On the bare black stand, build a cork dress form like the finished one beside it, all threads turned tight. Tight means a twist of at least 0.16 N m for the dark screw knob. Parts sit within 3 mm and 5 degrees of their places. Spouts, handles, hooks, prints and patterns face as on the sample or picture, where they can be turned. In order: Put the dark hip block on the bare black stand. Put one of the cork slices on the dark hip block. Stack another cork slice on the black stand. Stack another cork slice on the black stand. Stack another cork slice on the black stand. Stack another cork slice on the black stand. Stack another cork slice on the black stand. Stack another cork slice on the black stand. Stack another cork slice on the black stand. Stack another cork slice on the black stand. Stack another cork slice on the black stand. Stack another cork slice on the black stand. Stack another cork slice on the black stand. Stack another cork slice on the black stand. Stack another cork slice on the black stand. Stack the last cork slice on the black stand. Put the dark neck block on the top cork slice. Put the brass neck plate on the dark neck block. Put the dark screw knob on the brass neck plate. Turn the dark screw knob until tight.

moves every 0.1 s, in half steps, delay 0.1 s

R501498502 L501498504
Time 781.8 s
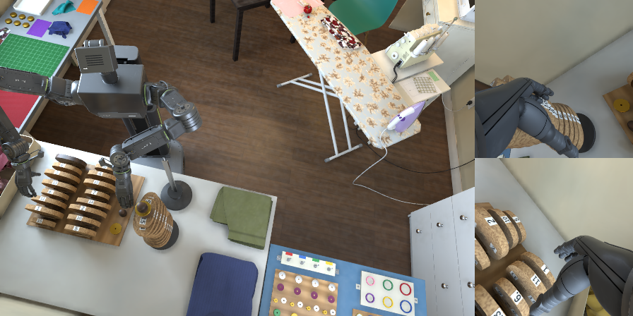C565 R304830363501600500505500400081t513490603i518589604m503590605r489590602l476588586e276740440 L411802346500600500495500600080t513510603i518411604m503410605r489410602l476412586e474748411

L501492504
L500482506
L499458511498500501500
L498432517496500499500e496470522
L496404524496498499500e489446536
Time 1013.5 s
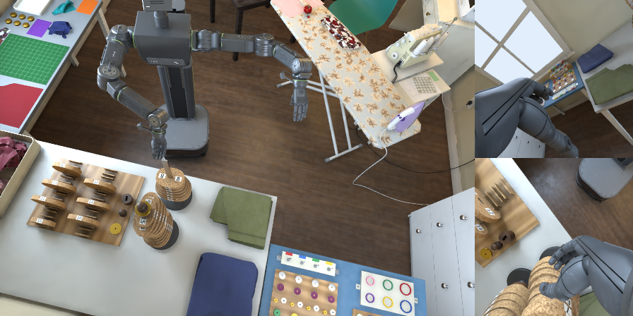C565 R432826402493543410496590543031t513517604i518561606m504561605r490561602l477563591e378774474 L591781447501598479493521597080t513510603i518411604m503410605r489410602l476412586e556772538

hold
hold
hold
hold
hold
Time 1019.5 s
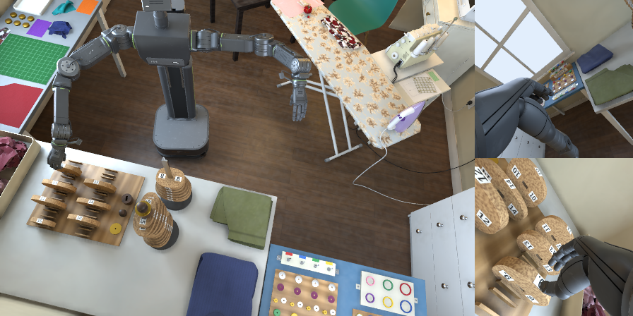C565 R313853400476597506481501402027t513520605i518559605m504559605r490559602l477561591e326785492 L589780446501598479493521598080t513510603i518411604m503410605r489410602l476412586e556772538

hold
hold
R503500503
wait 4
R497514503498500501500
R493532506496500501500
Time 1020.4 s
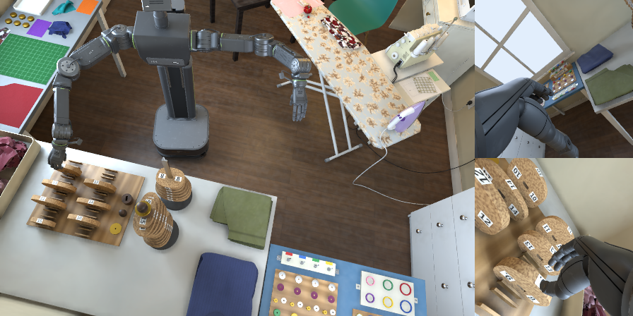C565 R314853400476597506481501402027t513520605i518559605m504559605r490559602l477561591e326785492 L589780446501598479493521598080t513510603i518411604m503410605r489410602l476412586e556772538

R491550506
R491556506
R491554505498500501500
R493546504
R495534504
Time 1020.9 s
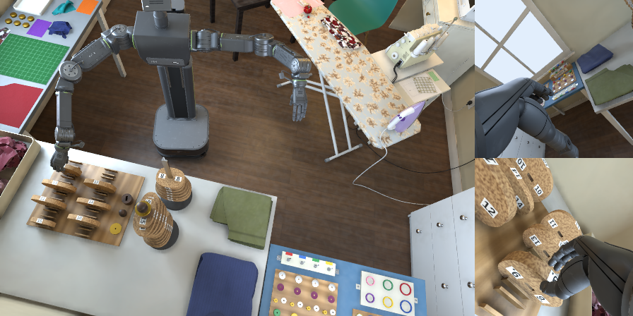C565 R312863400475597504481500402027t513520605i518559605m504559605r490559602l477561591e327790491 L589780446501598479493521598080t513510603i518411604m503410605r489410602l476412586e556772538

R497522503
hold
hold
hold
Rt500503500i500497500m500497500r500497500l500497500
Rt500505500i500495500m500495500r500494500l500495500
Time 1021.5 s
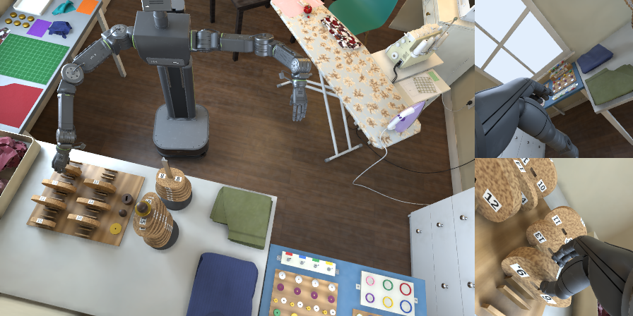C565 R312867400475597504481499402027t513520605i518559605m504559605r490559602l477561591e329793490 L589780446501598479493521598080t513510603i518411604m503410605r489410602l476412586e556772538

Rt500505500i500495500m500495500l500495500
Rt500505500i500495500m500495500r500494500l500495500
Rt500501500i500499500m500499500r500494500l500495500
Rt500509498i500496499m500498499r500498499l500495500
Rt501518494i500492497m500497498r500497499
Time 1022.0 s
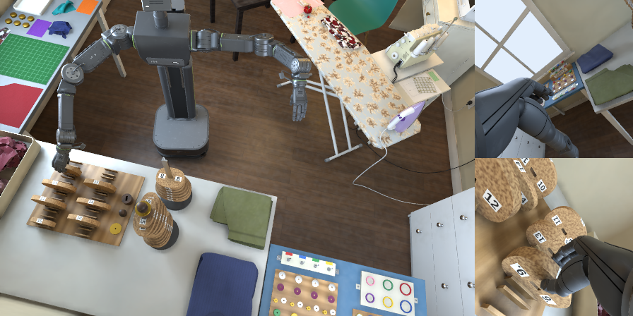C565 R312866400475597504481499402020t513522605i518554606m504554606r489553603l477554591e329793490 L589780446501598479493521598080t513510603i518411604m503410605r489410602l476412586e556772538

Rt502523491i500490496m500495497r500496499
Rt502521492m500495498r500496499
Rt502522492i499489496m500494498
Ri499489497r501495498
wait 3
R499494504
R499486504
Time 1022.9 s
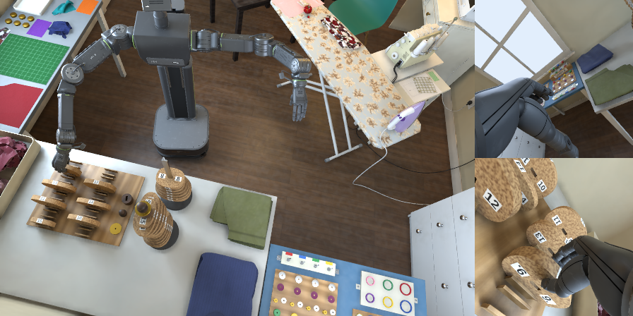C565 R312867400475597504481499402017t513524604i518553605m503553605r490553603l477551592e329793490 L589780446501598479493521598080t513510603i518411604m503410605r489410602l476412586e556772538

R501474504500502500500
R503460503499502498500
R507444502498506494500
R513434503497512488500
R524426504497520480500
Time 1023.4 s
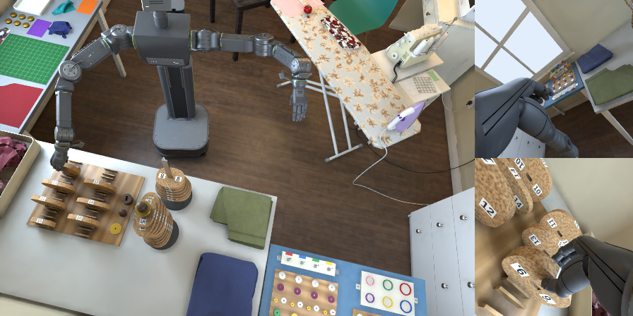C565 R312860400477597504479499402017t513524604i518553605m503553605r490553603l477551592e327790491 L589780446501598479493521598080t513510603i518411604m503410605r489410602l476412586e556772538

R534424503497528474500
R540424503495532468500
R544424502495534466500t500522492r500497499
R547424504494536464500
R547424504494536462500e499462504
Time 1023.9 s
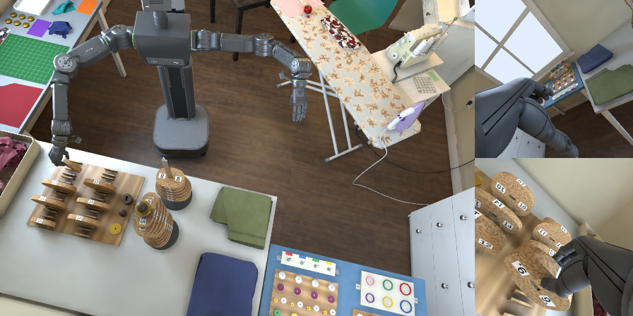C565 R320846400496600504461502408017t514524604i518553606m503553605r489552602l477551592e324783494 L589780446501598479493521598080t513510603i518411604m503410605r489410602l476412586e556772538

R549426503494536462500e500462508
R551428505494536462500e500468506
R555432506494536462500t499521493
R560436506494536462500
R562438508494536462500
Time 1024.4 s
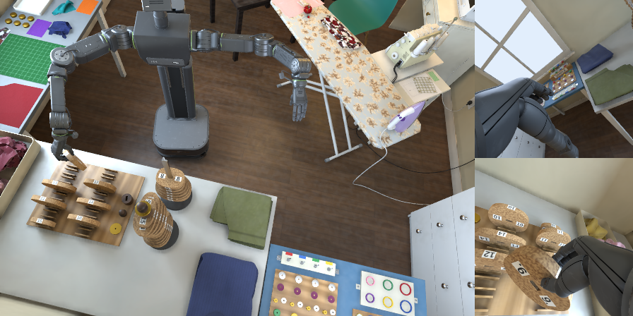C565 R331831400522597497441511420017t514524604i518553606m503553605r489552602l477551592e323776496 L589780446501598479493521598080t513510603i518411604m503410605r489410602l476412586e556772538

R565442509494536464500
R567442511494536464500
R567444511494536462500
R567444511494536462500
R567444511494536462500
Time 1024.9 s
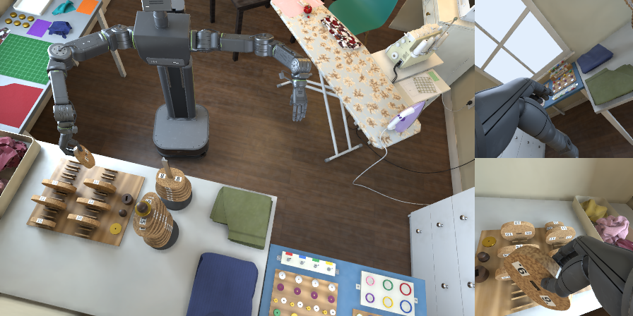C565 R345820401544589484427525437017t514524604i518553606m503553605r489552602l477551592e323772497 L589780446501598479493521598080t513510603i518411604m503410605r489410602l476412586e556772538

R567444511494536462500
R567444511494536462500
R567444511494536462500
R567444511494536462500t498522493i499488496m500495499e510476497
R569446510494536462500
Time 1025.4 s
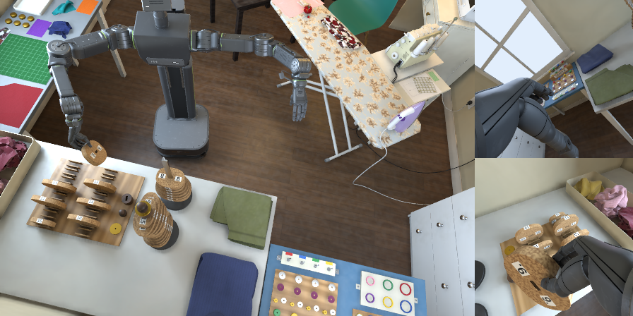C565 R360808402559574468422542455017t514524604i517553606m503553605r489552602l477551592e323768499 L589780446501598479493521598080t513510603i518411604m503410605r489410602l476412586e556772538

R569446510494536462500
R569446510494536462500
R567444511494536462500
R570446512494536462500
R572448512494536462500
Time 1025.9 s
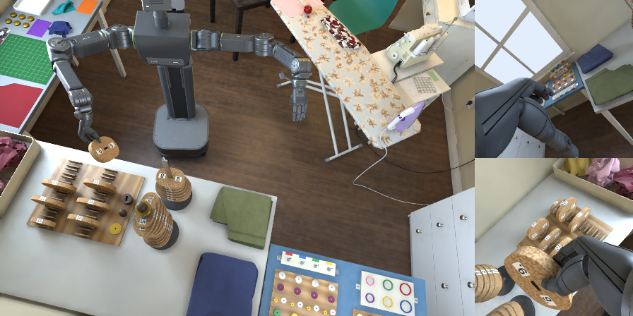C565 R374797403565556449425560472017t513524605i517553605m503553606r489552602l477551592e325764498 L589780446501598479493521598080t513510603i518411604m503410605r489410602l476412586e556772538

R572450513494536462500
R574452513494536462500
R576454514494536462500
R576456514494536462500e535472484
R576456514494536462500
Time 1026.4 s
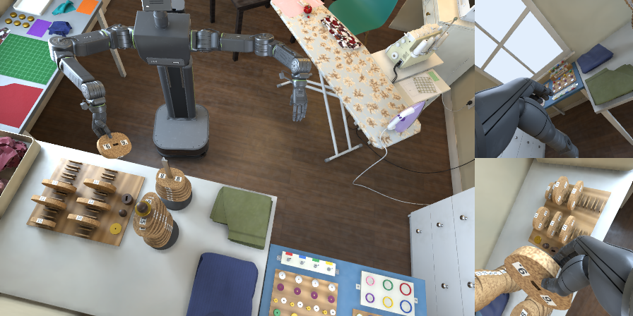C565 R389787405562538431438577487017t513524605i517553605m503553606r489552602l477551592e329760496 L589780446501598479493521598080t513510603i518411604m503410605r489410602l476412586e556772538

R576456514494538462500
R576458514494536462500
R576456514492536463500
R578456514492536463500
R578456514494536462500
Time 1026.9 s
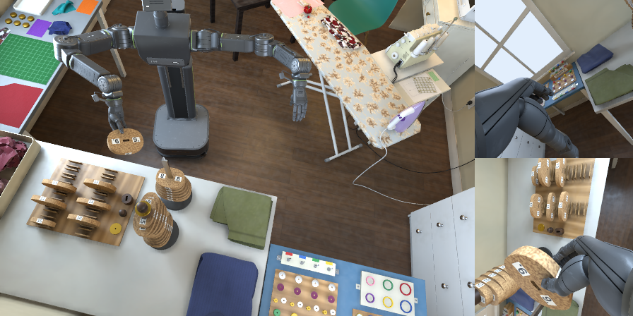C565 R406777407548518414460591497017t513524605i517553605m503553606r489552602l477551592e339753492 L589780446501598479493521598080t513510603i518411604m503410605r489410602l476412586e556772538

R578456514494536462500
R578456514494536462500e570470483
R578456514492536463500
R578456514492536463500
R572458513492534465500
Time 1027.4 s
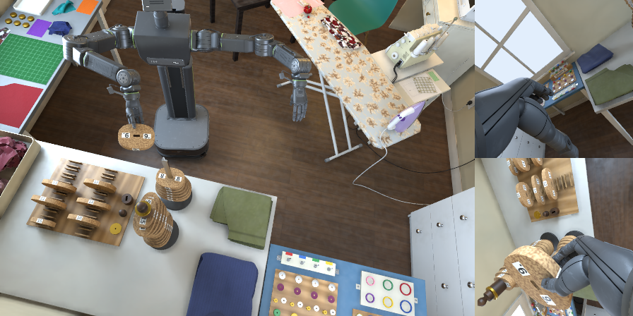C565 R420769408530506405481598500017t513524605i517553605m503553606r489552602l477551592e349749489 L589780446501598479493521598080t513510603i518411604m503410605r489410602l476412586e556772538

R566462513495530468500t499521492i501488496m501495498l499500500
R548470510496522476500
R533478508497516482500l500499500
hold
R505494505
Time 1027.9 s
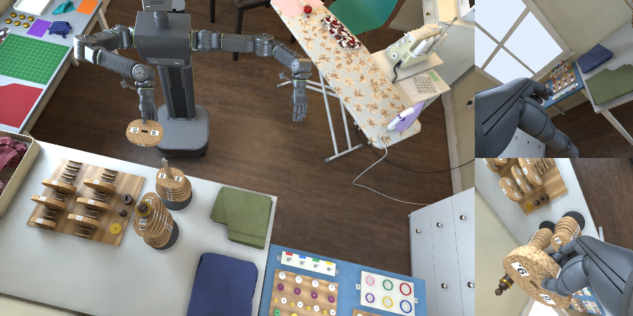C565 R431763410513499401499600499017t513524605i518553605m504553606r489553603l476550592e362745487 L589780446501598479493521598080t513510603i518411604m503410605r489410602l476412586e556772538

hold
R499498502498500501500
hold
hold
hold
hold
